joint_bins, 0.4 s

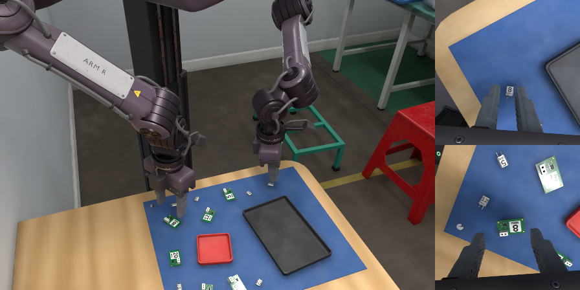R joints -3 82 -50 117 -44 -31 -156, 229 -363 53, -1 -5 -100, 100 -9 0, 54. L joints 37 -11 -71 56 -70 -65 -24, 372 -124 40, 12 8 -99, 36 -93 -3, 18. Torso joints 880. Base. Camera 649 -795 715, -43 64 -63, 83 56 0

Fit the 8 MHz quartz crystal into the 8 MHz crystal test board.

131 118 129 130 119 119 134 125 126 138 130 140 121 128 132 42 128 126 115 128
